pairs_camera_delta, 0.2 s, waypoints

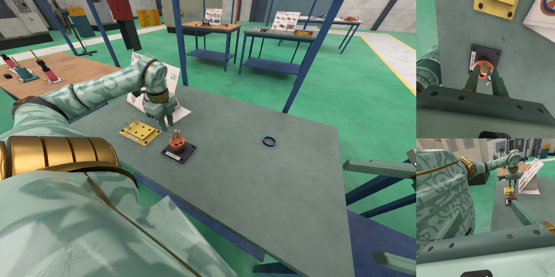R 218 88 186, -93 -9 35, 30 -73 61, 110. L -162 -51 555, 1 69 73, 50 -63 59, 27. Camera 503, 0 -69 -72

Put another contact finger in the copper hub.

R: position x=-1 y=+0 z=+0 | L: position x=-75 y=-42 z=+5 rotation rx=-0.2 ry=-0.3 rz=+0.3
